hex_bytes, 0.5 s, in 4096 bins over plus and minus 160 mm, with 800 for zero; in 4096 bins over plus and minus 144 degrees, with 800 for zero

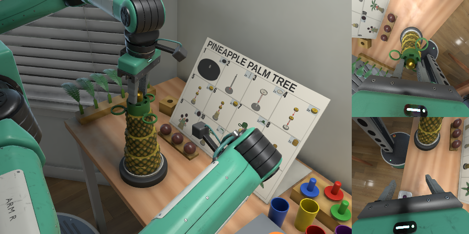R 37 563 457, -44 85 30, 56 0 83, 83. L -92 459 682, -12 99 7, -47 0 -88, 34. Camera 727, 0 61 79, 100 0 0

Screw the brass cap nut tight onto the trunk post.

8088058018008008003F58067E98147F28756FFB02
